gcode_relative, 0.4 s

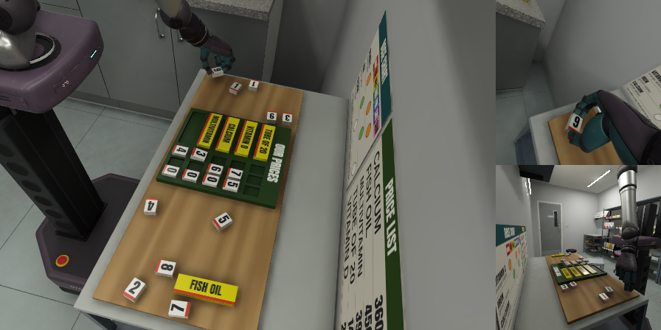R 402 306 50, 0 0 -100, 77 64 0, 31, tips 15 24 124, 24 70 125, 7 70 125, -9 40 61, -21 39 55. Base. Camera 642 -515 682, -8 61 -79, 97 22 7

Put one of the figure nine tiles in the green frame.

G91 G1 X11.3 Y-83.6 Z13.3 A0.0 B0.0 C-9.1 S16.4
M100 (ring) 0.1 0.4 -1.5
M100 (little) -0.1 0.6 -1.0
